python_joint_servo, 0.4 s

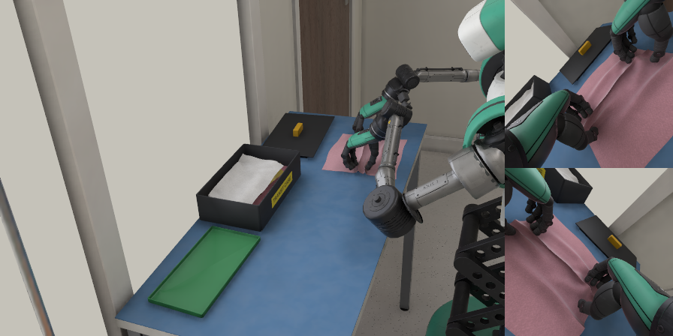R joints 16 68 -9 129 54 -66 26, 472 -259 15, 0 1 -100, 96 27 0, 36, tips 15 21 124, 21 72 125, 4 72 125, -12 72 121, -28 74 109. L joints 65 15 -69 114 22 -96 62, 456 -81 14, 1 0 -100, -97 26 -1, 27, tips 16 -29 123, 21 -71 125, 4 -71 125, -12 -69 122, -28 -71 109. Torso joints 167. Base. Camera 112 1360 849, 38 -78 -49, -92 -39 -8
right.servo_j([0.274, 1.191, -0.149, 2.260, 0.944, -1.145, 0.462])
right.gripper.move(0.036)
right.move_thumb(0.015, 0.021, 0.124)
right.move_index(0.021, 0.072, 0.125)
right.move_middle(0.004, 0.072, 0.125)
right.move_ring(-0.012, 0.072, 0.121)
right.move_little(-0.028, 0.074, 0.109)
left.servo_j([1.128, 0.259, -1.206, 1.981, 0.392, -1.670, 1.082])
left.gripper.move(0.027)
left.move_thumb(0.016, -0.029, 0.123)
left.move_index(0.021, -0.071, 0.125)
left.move_middle(0.004, -0.071, 0.125)
left.move_ring(-0.012, -0.069, 0.122)
left.move_little(-0.028, -0.071, 0.109)
torso.move(0.167)
base.move(0.000, 0.000, 0.000)

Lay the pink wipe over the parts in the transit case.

right.servo_j([0.229, 1.213, -0.118, 2.277, 0.951, -1.132, 0.472])
right.gripper.move(0.000)
right.move_thumb(0.018, 0.054, 0.114)
right.move_index(0.020, 0.052, 0.120)
right.move_middle(0.004, 0.061, 0.122)
right.move_ring(-0.012, 0.063, 0.121)
right.move_little(-0.028, 0.065, 0.109)
left.servo_j([1.125, 0.262, -1.210, 1.988, 0.390, -1.673, 1.084])
left.gripper.move(0.000)
left.move_thumb(0.018, -0.054, 0.114)
left.move_index(0.021, -0.052, 0.121)
left.move_middle(0.004, -0.059, 0.123)
left.move_ring(-0.012, -0.062, 0.122)
left.move_little(-0.027, -0.064, 0.109)
